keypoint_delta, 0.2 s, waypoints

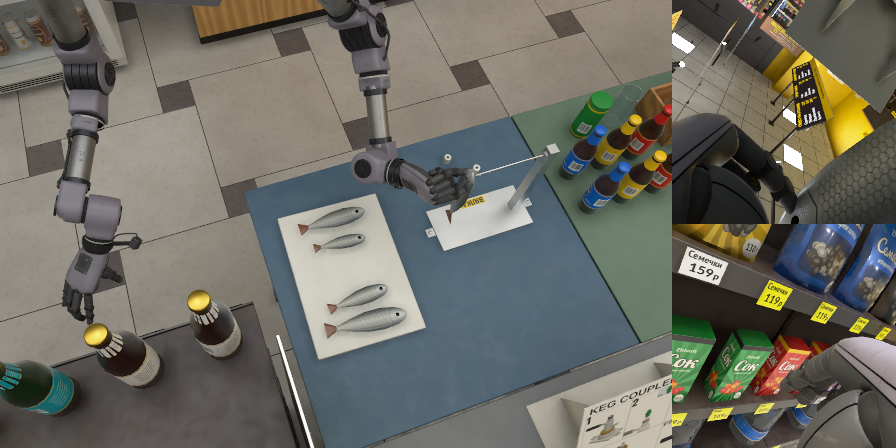R -504 1295 407, -2 98 -21, -43 -20 -88, 96, tips 15 -12 123, 26 105 124, 5 106 125, -16 106 122, -40 102 103. L 318 1068 615, 93 -30 20, -15 20 97, 4, tips 15 -32 124, 21 -58 125, 5 -45 62, -12 -43 56, -28 -40 51. Base. Camera 1340, 3 91 42, 100 -3 0

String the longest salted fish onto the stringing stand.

R500500500t500500500 L513501505501497495499499504t506471487i498528485m500500500r500501501l500500500 B500500500
